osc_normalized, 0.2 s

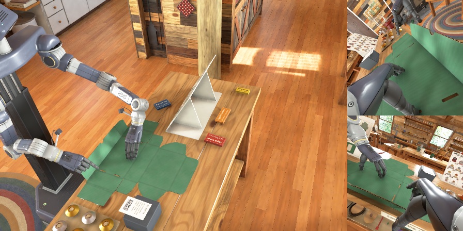R 470 -160 69, 20 35 -91, 98 1 22, 72, tips 15 -13 123, 15 104 124, 7 44 74, -10 40 66, -21 39 60. L 593 51 14, 2 -4 -100, -5 100 -4, 96, tips 16 16 121, 21 -106 124, 4 -109 125, -13 -107 122, -28 -104 102. Base. Camera 1314 -792 1169, -36 66 -66, 91 41 -9

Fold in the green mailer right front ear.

[0.020, -0.132, -0.055, 0.002, -0.045, -0.102, -0.50, 0.000, 0.000, 0.000, 0.000, 0.000, 0.000, 0.000, 0.000, 0.000, 0.000, 0.000, 0.000, 0.000, 0.000, 0.000, -0.002, -0.001, 0.001, 0.000, 0.000, 0.000, -0.92, -0.010, 0.001, -0.002, 0.000, 0.000, 0.000, 0.000, 0.009, 0.000, 0.000, 0.000, 0.000, 0.000, 0.000, 0.000, 0.000, 0.000, 0.000]
